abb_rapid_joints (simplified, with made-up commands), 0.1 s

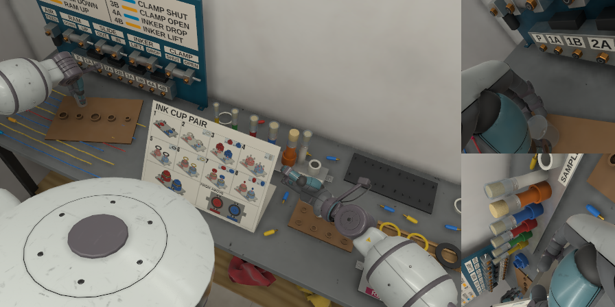R joints 90 58 -87 118 -56 16 -84, 631 4 190, -2 97 26, 45 24 -86, 11, tips 24 36 133, 26 80 136, 9 55 93. L joints 114 88 -107 87 52 -62 83, 598 834 52, 0 0 -100, -37 -93 0, 30, tips 22 -32 153, 34 -82 154, 9 -82 154. Torso joints 466. Base. Camera 40 -209 1059, 51 33 -80, 55 -84 1
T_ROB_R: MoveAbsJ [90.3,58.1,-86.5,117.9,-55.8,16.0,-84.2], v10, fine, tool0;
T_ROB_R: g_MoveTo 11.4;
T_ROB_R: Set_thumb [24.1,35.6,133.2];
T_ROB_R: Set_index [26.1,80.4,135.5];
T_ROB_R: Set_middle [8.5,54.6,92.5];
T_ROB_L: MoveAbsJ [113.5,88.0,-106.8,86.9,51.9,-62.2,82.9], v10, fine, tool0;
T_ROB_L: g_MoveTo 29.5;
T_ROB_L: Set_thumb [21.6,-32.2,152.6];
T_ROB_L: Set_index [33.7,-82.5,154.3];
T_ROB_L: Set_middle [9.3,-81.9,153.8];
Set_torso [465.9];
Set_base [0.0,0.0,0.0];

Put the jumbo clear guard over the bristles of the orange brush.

T_ROB_R: MoveAbsJ [90.3,58.1,-86.5,117.9,-55.8,16.1,-84.2], v10, fine, tool0;
T_ROB_R: Set_thumb [24.1,36.4,133.2];
T_ROB_R: Set_index [26.1,80.3,135.5];
T_ROB_R: Set_middle [8.5,54.6,92.6];
T_ROB_L: MoveAbsJ [114.6,88.9,-104.8,87.9,52.4,-64.7,81.0], v100, fine, tool0;
T_ROB_L: g_MoveTo 14.5;
T_ROB_L: Set_thumb [22.8,-46.5,149.4];
T_ROB_L: Set_index [32.6,-74.9,152.5];
T_ROB_L: Set_middle [9.1,-75.4,151.4];
Set_base [-0.1,0.0,0.0];
